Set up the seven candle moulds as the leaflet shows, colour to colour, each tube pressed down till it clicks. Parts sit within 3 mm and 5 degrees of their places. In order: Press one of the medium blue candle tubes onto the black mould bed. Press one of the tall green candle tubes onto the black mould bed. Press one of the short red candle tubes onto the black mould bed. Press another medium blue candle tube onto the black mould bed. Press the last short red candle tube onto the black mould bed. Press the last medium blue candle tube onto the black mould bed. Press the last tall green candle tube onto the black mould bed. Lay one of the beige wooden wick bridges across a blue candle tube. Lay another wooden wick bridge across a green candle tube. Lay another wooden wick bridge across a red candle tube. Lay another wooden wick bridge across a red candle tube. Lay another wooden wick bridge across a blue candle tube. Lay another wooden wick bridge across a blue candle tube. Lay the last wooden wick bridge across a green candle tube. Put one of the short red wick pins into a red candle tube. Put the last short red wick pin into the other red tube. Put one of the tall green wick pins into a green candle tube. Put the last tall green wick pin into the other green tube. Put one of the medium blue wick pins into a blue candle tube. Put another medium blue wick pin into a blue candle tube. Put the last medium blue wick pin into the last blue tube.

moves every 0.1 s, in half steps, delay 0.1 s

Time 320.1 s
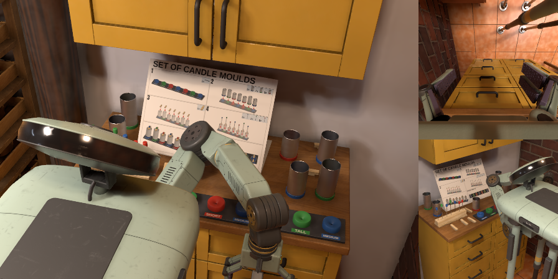C537 R533737430500600500402500522120e500696511

hold
R500494500
R500480500e500482500
R500468500e500466500
R500466500e500460500
R500476500e500474500
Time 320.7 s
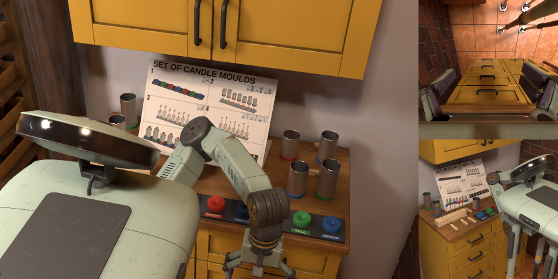C537 R533732430500600500402500522120e500690511

hold
hold
hold
hold
R506498513502488499460
R512496530503476497460
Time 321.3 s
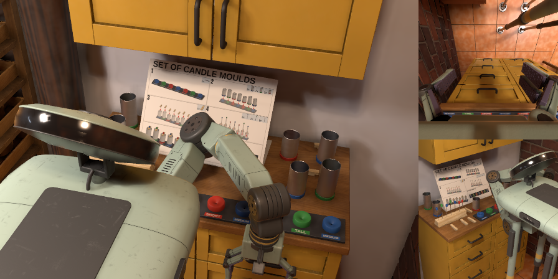C537 R533730430500600500402500521120e499688511

R521492550504462494460
R528490562504450494461
R532490574506442492500
R532488576505440490500e450484515
R531488578505438490500e466506518
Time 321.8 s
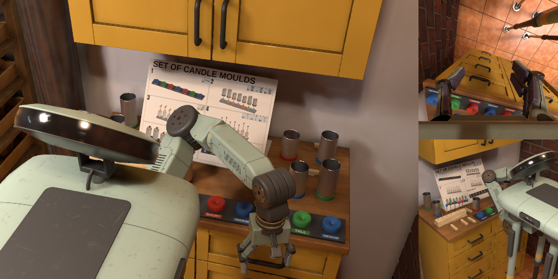C537 R539728443503600504401504485087e489685515

R532488582504436488500e470510517
R532488582504436488500e461498511
R532486580504438486500e457482504
R532486580503438484500e458482502
R533486584503436484500e471500508
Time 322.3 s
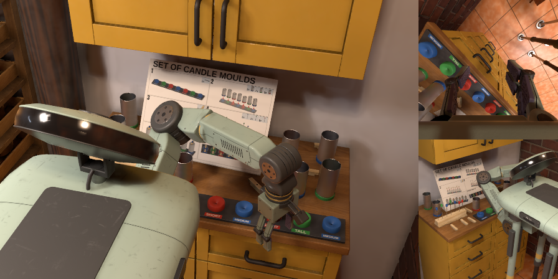C537 R548725464509599511426514435074e479685519

R530486583501438483500e481516513
R528486581501438483500e480510511
R528486583500438481500
R530486583499438479500
R529486585497440480500
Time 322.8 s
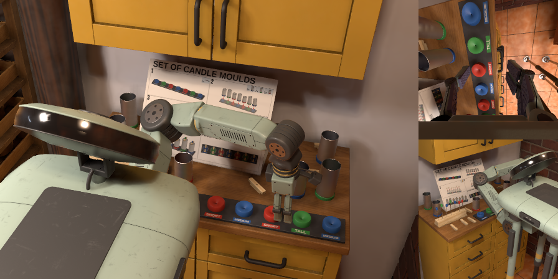C537 R556721485516597518476522405074e472685521

R528486583497440478500e488510508
R526486582497440478500e498526513
R526488582496440476500e498522511
R525488580494442477500
R526490578493444475500
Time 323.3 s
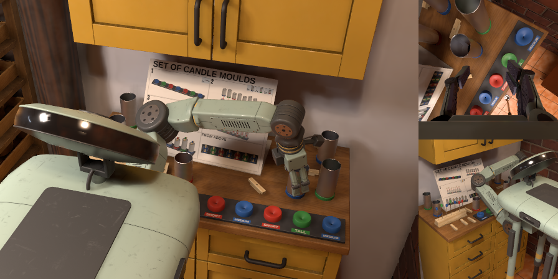C537 R564718509523594526539516409074e469688523

R524494570494450477500
R520496559495458480500
R515498544497468484500
R510500530498478488500
R505500515
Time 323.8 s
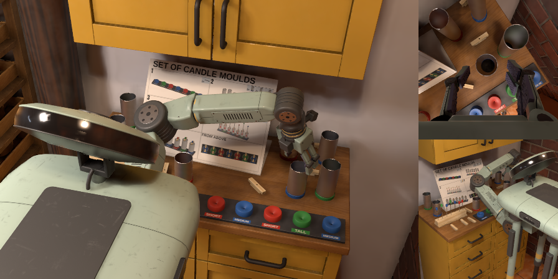C537 R569716524527591530570502429074e468688523

R503500503499498498500
hold
hold
R503502503
R507506508
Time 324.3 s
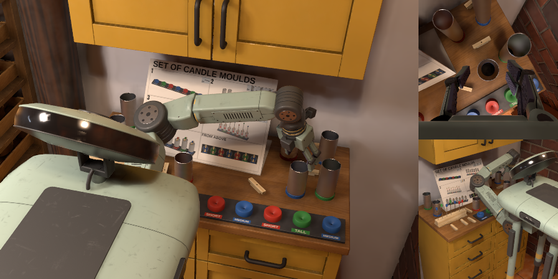C537 R570716526529591531573500432074e468689523

R506520506
R501534504502498499500
R498544501
R500548500
R500548500
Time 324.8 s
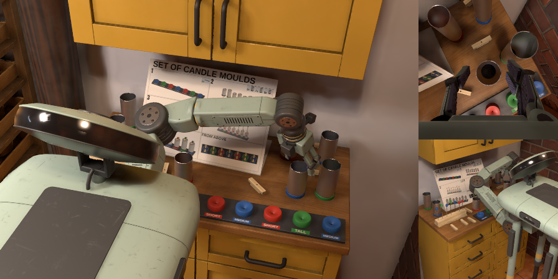C537 R571723527529590532574500433074e468691525

R500544500
R499532498
R500520500
R500510500
R500504500
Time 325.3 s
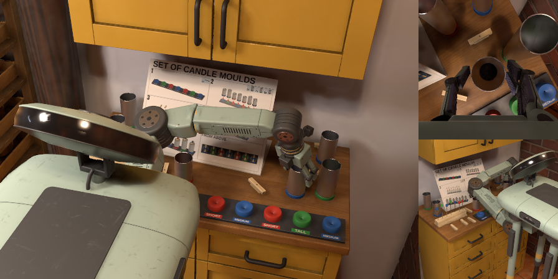C537 R571732527529590532574500433074e467695526

hold
R500500500500500500467
hold
hold
hold
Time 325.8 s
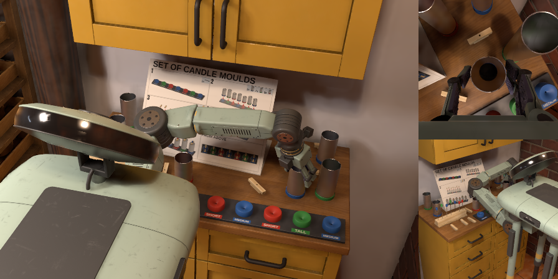C537 R571733527529590532574500433064e467695527

hold
hold
hold
hold
hold
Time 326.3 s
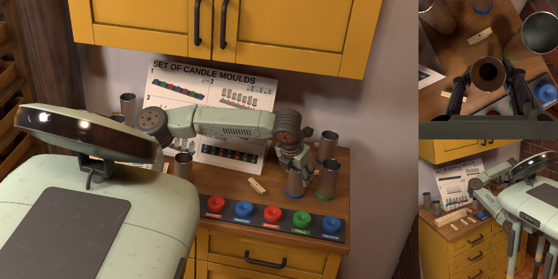C537 R571733527529590532574500433054e467695527

hold
R499484498
R498466494500502500500
R499456479498508501500
R504456461499514503500
R514456442499520503500e523488492
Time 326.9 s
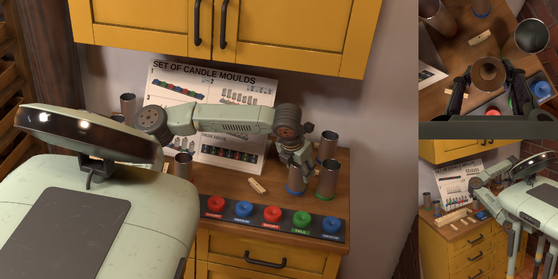C537 R570726524529591530571500430054e467692525

R529454429498526501500
R542458424497530499500
R551466421499532498500
R552480423502532499500e557504487
R549490428502532499500e563528493
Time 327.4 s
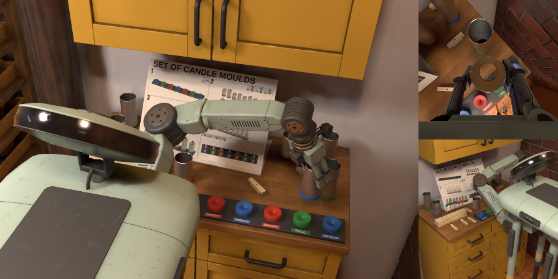C537 R578716507535591522554500416054e476689522

R544500438501528497500e553530495
R536504452501524497500e538518493
R528504463501518497500
R519502475501512497500
R510502486
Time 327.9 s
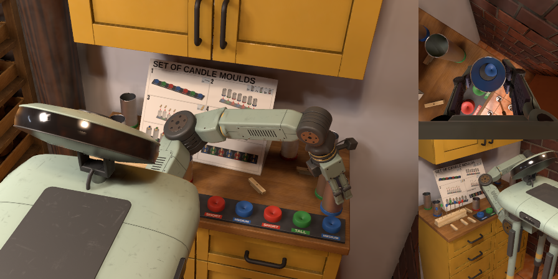C537 R589716492540590515533501405054e489694520

R502500495500502500500
hold
hold
R501514502
R503528501498502501500
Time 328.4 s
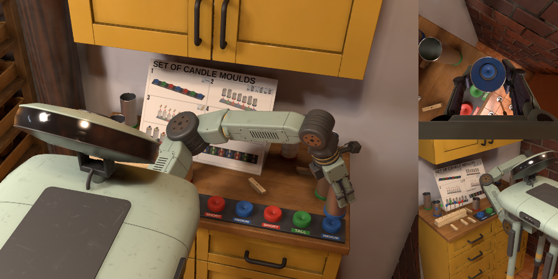C537 R590716490541590514530501405054e490694519

R503538501
R500542500
R498540501
R498532501
R500528500
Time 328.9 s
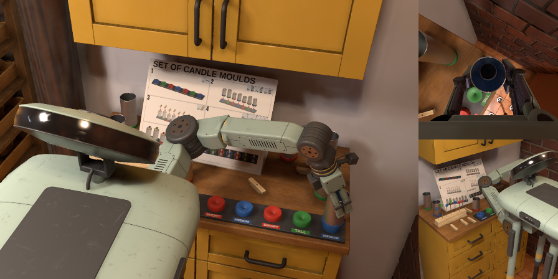C537 R590726490541590513529500404054e489699522

R499524498
R500522500
R500522500
R500522500
R500526500
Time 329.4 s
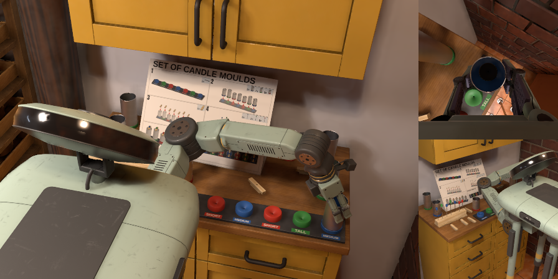C537 R590730490542590513529500404054e488701523

hold
hold
R500510500
R500504500
hold
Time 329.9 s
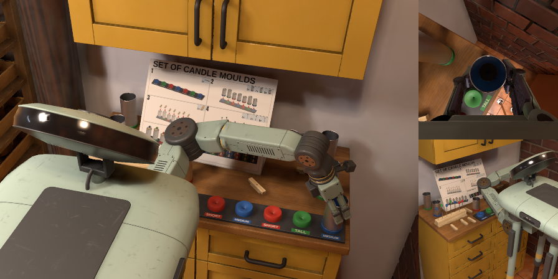C537 R591731490542590513529500404054e488701523

hold
R499498498
R499494498
hold
hold
R499496498500500500510
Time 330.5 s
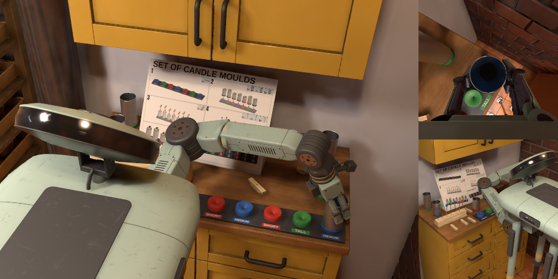C537 R591731490541590513529500404054e488701523

R499498498
hold
hold
R499502503
hold
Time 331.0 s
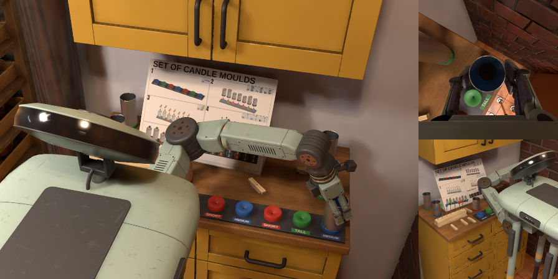C537 R591731490541590513529500404064e488701523

hold
hold
R500482500
R500464500
R499448498
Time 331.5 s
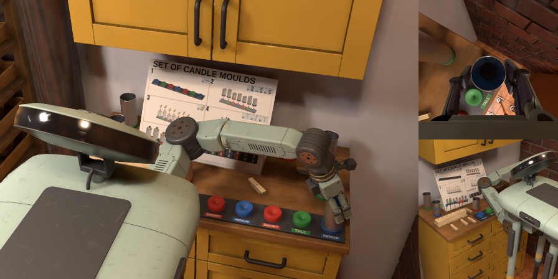C537 R590728490541590513529500404064e489699522

R500446500500498500500
R496446508499496498500
R491450518497492499510e496484495
R483460536497486499500
R478474552497482499500
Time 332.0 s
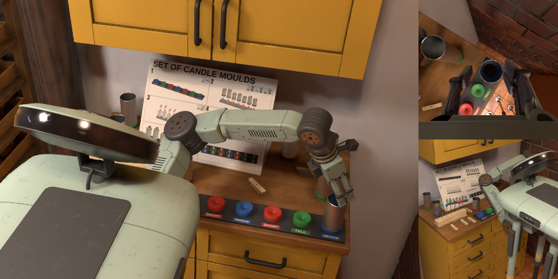C537 R588715494541590514535499406069e488694520

R471486569499478498500
R467500577500476500500
R471516571501476502500
R478530558501480502500
R488544540501482502500
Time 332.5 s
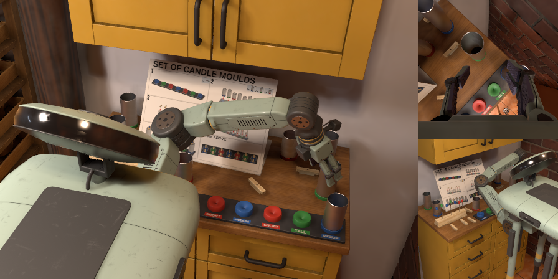C537 R582715510538590521551498414074e480693523

R493552530501484502500
R498548518503488501500
R498538511503492501500
R499520504
hold
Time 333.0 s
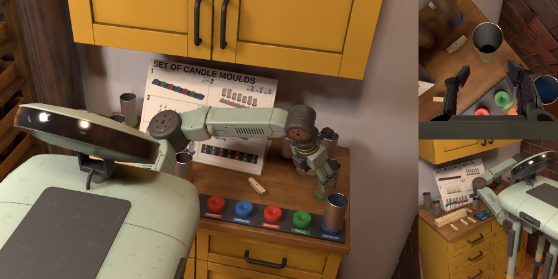C537 R581726516534590526560500420074e477697525

hold
hold
R511502509
R526506521
R535508528501498502500
R538510529
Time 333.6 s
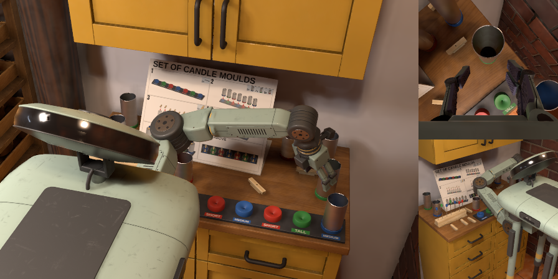C537 R583727518534591526560500420074e479698525

R537508528500500500500e530512494
R534508524e526514495
R525506519e518508496
R515504514e512504498
hold
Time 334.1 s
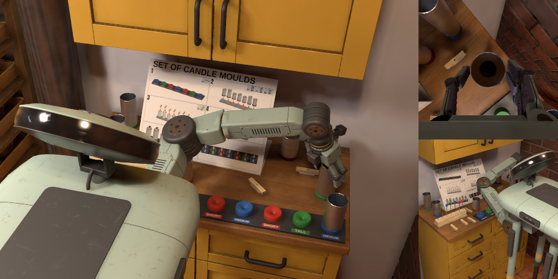C537 R592729525533591525561500420074e486700523

R503500501
hold
R500500500500500500466
hold
hold
hold
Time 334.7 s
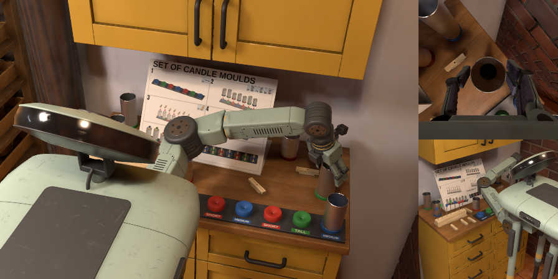C537 R593729526533591526561500420069e487700523

hold
hold
hold
hold
hold
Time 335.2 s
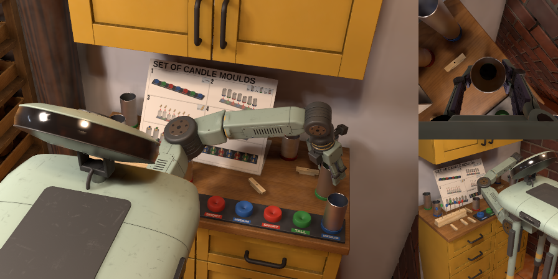C537 R593729526533591526561500420054e487700523

hold
R499482498
R496464493
R484454478
R467454460502502499500
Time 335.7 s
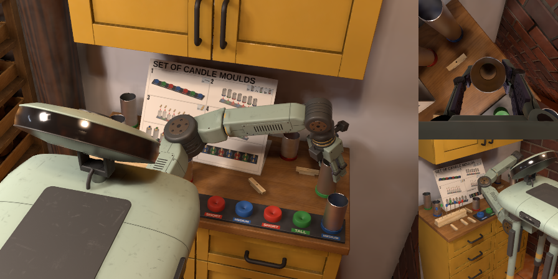C537 R592724524533591525561500420053e487699522

R453452444502504499500
R446450434500506500500
R441456427499506503500
R441468425499506503500
R446484428499506503500
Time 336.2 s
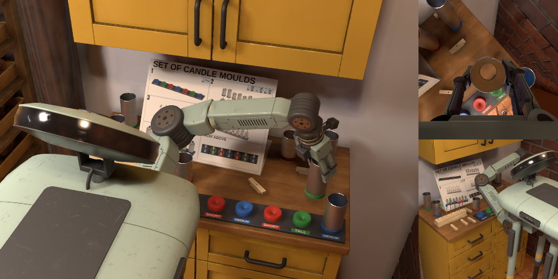C537 R579713509535590525557501418053e480691522

R460498438499506503500e484500503
R472504450498504501500
R483506463498504501500
R493502479498502501500
hold
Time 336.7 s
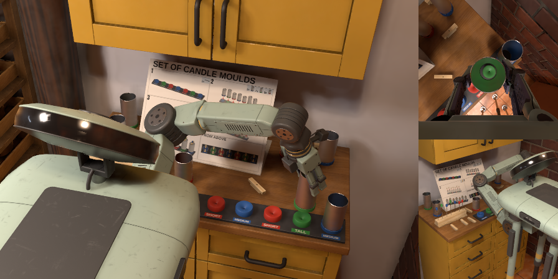C537 R570712495535591523554501416053e475690522

hold
R500500500
R500502500
R500514500
R500528500
R500538500
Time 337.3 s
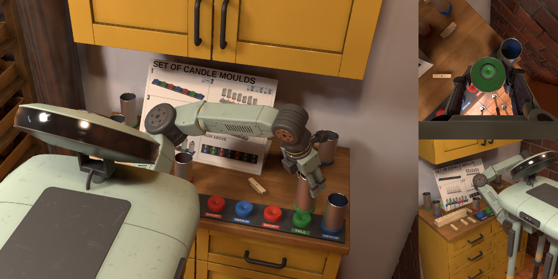C537 R571713495535591523554500416053e475690523

R500542500
R500538500
R500532500
R500528500
R500526500
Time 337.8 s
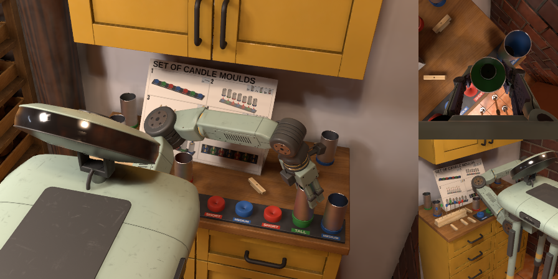C537 R571723495535591523554500416053e474694525

R500522500
R500520500
R500522500
R500526500
hold
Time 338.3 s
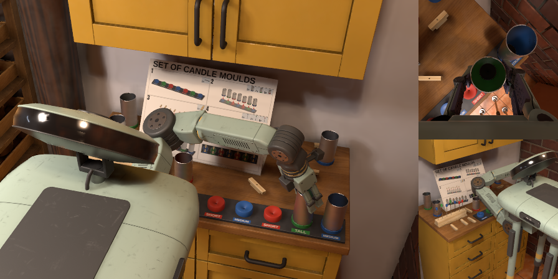C537 R571727495536590523554500416053e474696525

R500520500
R500512500
R500504500
hold
hold
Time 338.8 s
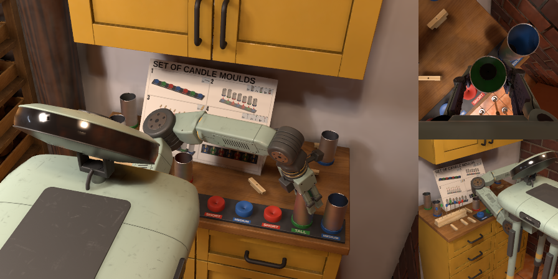C537 R571728495536591523554500416053e474696525

R500500500
R500496500
hold
hold
R500496500500502500511
R500498500
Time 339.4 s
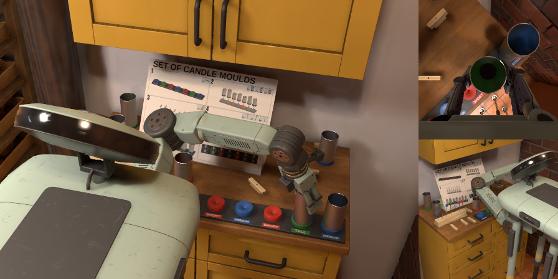C537 R571728495535591523554500416053e474696525

hold
hold
hold
hold
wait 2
R500480500e506498498
